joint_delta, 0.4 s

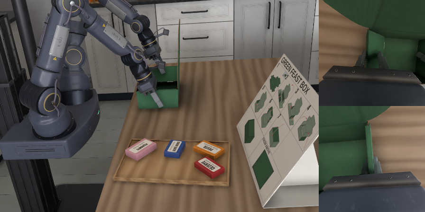R joints -57 43 -29 111 -26 22 55, 455 -2 22, 41 0 -91, 1 -100 0, 9. L joints 23 13 24 118 -36 31 23, 454 228 77, 38 -11 -92, -3 -99 11, 33. Torso joints 415. Base. Camera 615 -1375 699, -11 89 -45, 99 8 -8

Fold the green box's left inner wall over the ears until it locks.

R491507489504495484510495 L401529409537285463724484 B500500500
